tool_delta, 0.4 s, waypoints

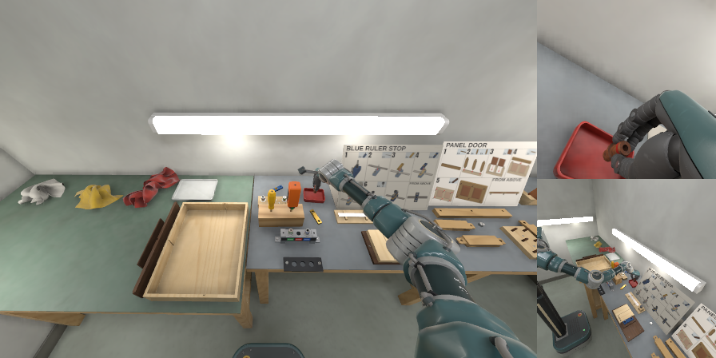R 225 637 581, 0 100 1, 17 -1 99, 9, tips 15 33 124, 24 56 126, 5 56 125, -10 43 55, -22 42 50. Base. Head 0 45. Camera 713, 0 71 70, 100 0 0

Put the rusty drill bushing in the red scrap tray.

R500501526500500500491t502516494i497489496m500493497r500500500l501500500 B500500500
